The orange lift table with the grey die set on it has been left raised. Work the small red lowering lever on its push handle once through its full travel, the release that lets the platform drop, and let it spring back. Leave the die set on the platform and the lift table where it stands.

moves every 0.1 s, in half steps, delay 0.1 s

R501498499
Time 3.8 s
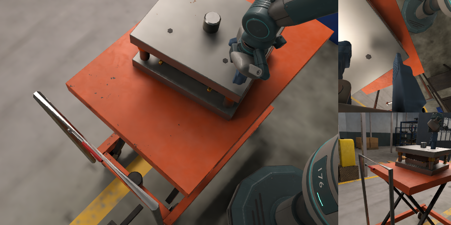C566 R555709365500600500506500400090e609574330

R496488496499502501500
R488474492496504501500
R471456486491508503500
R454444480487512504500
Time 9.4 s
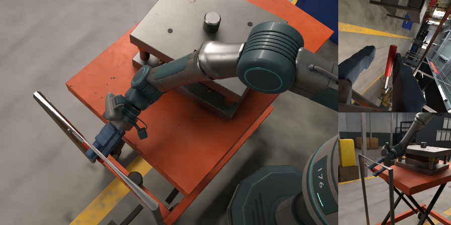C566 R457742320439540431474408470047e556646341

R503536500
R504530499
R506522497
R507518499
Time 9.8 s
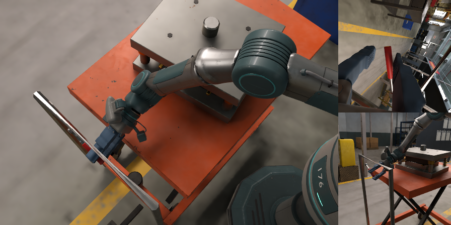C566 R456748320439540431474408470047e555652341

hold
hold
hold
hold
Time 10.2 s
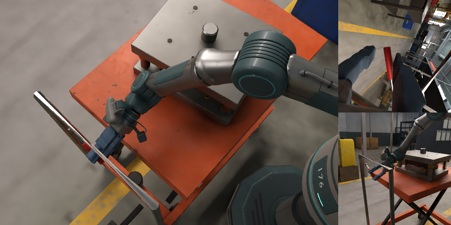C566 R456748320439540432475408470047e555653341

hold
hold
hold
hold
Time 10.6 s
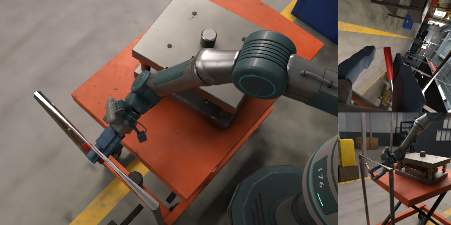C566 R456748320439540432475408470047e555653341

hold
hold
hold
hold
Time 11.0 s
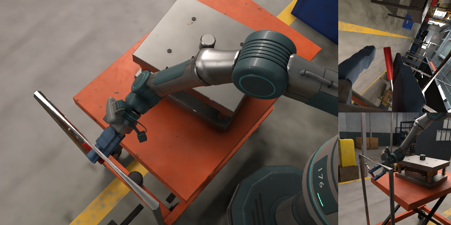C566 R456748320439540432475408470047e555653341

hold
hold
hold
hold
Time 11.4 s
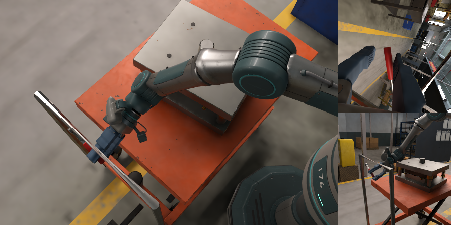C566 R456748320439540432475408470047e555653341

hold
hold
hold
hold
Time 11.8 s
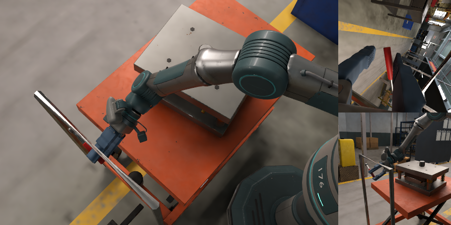C566 R456748320439540432475408470047e555653341

hold
hold
hold
hold
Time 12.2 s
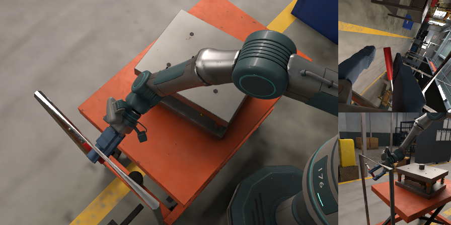C566 R456748320439540432475408470047e555653341

hold
hold
hold
hold
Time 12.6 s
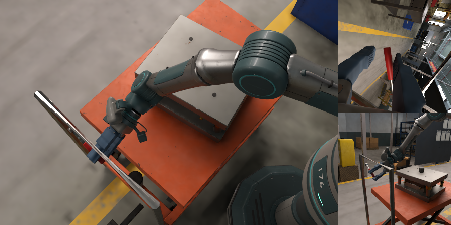C566 R456749320439540432474408470047e555653341

hold
hold
hold
hold
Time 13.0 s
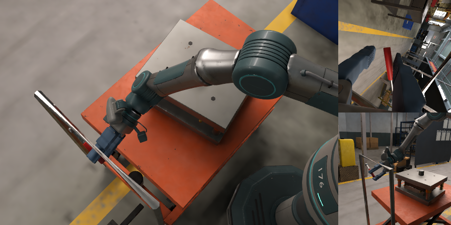C566 R456749320439540432474408470047e555653341

R503514497
hold
hold
hold
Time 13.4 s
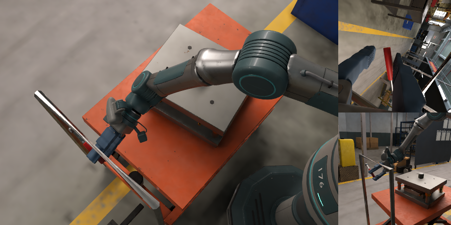C566 R456749320439540432474408470047e555653341

hold
hold
hold
hold
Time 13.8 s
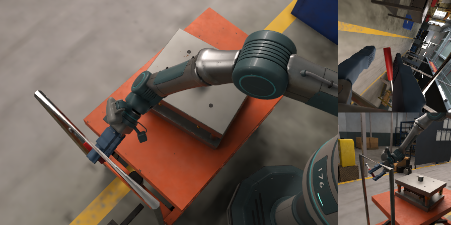C566 R456749320439540432474408470047e555653341

hold
hold
hold
hold
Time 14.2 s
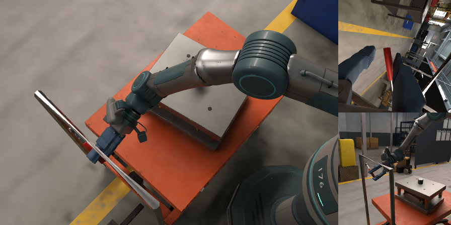C566 R456749320439540432474408470047e555653341

hold
hold
hold
hold
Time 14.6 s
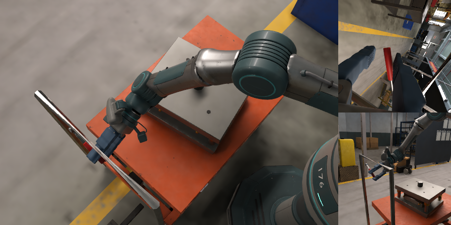C566 R456749320439540432474408470047e555653341

hold
hold
hold
hold
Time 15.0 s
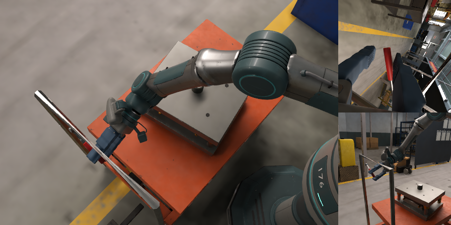C566 R456749320439540432474408470047e555653341

hold
hold
hold
hold
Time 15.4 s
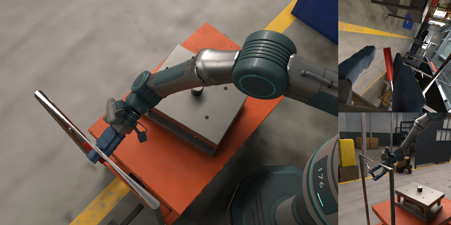C566 R456749320439540432474408470047e555653341

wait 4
R503500497
R506484497
R506462497
R504450499
R503454500
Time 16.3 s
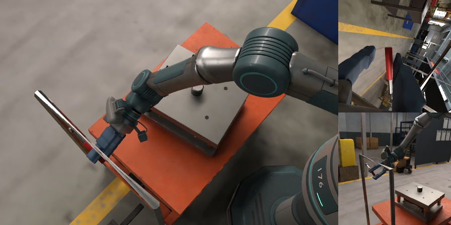C566 R457745320439540432474408470047e555649341

R504466502
R511478509503500497500
R518478516503500497516
R529478525509500492500
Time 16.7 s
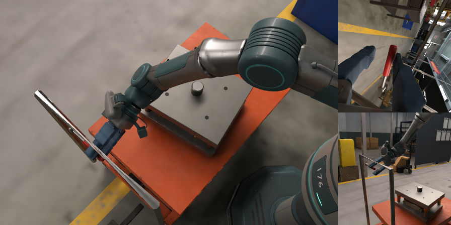C566 R457738320439541432473409469047e557642341

R536476532515500486534
R538462538520498484500
R541450541523498481509
R538434541522500480500
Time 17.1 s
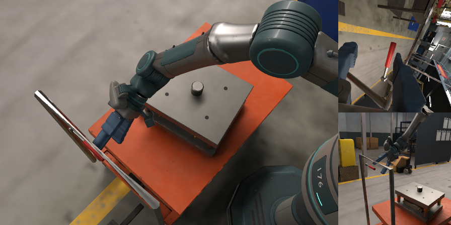C566 R463734327443551436466414462081e561631342

R536420535519500482500
R529416528516498485500
R523420522513498488500
R515438513510500490500
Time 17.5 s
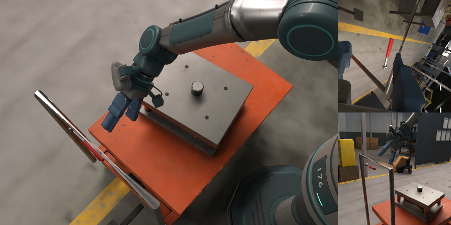C566 R470719335450566444456425451090e568614341

R508458506506500495500
R504480499
hold
hold
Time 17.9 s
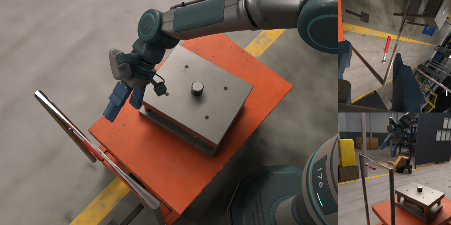C566 R472711337453571447453429448090e572608339

hold
hold
hold
hold
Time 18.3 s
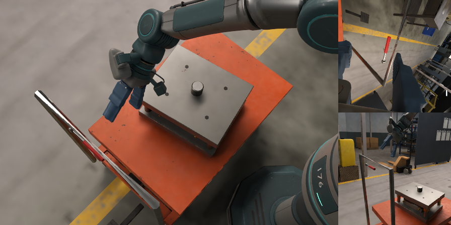C566 R472711337453570447453429448090e572608339

hold
hold
hold
hold
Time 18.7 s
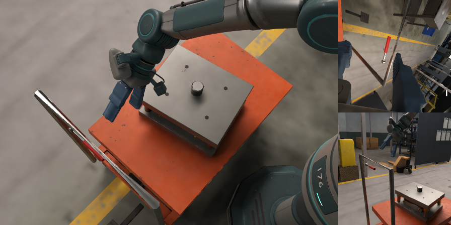C566 R472711337453570447453429448090e572608339

done
